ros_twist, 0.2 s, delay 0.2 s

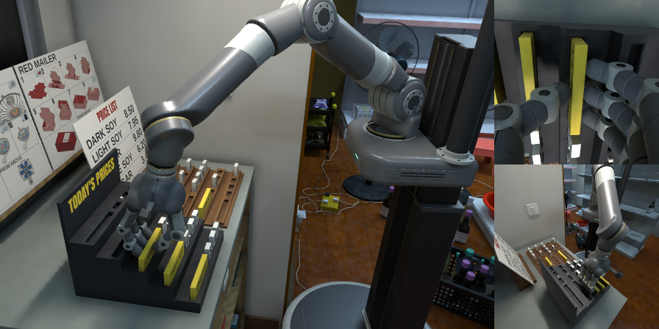R 669 377 975, 18 -3 -98, 97 -13 18, 12, tips 0 -19 176, 30 17 178, 0 17 178, -30 17 178. Base. Camera 478 1088 1541, -1 -89 -46, -100 -1 4

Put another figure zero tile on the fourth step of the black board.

twist: {linear: {x: 0.001, y: 0.001, z: 0.038}, angular: {x: 0.00, y: 0.00, z: 0.00}}
gripper: {position: 0.016}
thumb: {thumb_x: 0.000, thumb_y: 0.000, thumb_z: 0.000}
index: {index_x: 0.000, index_y: 0.000, index_z: 0.000}
middle: {middle_x: 0.000, middle_y: 0.000, middle_z: 0.000}
ring: {ring_x: 0.000, ring_y: 0.000, ring_z: 0.000}
cmd_vel: {linear: {x: 0.000, y: 0.000}, angular: {z: 0.00}}
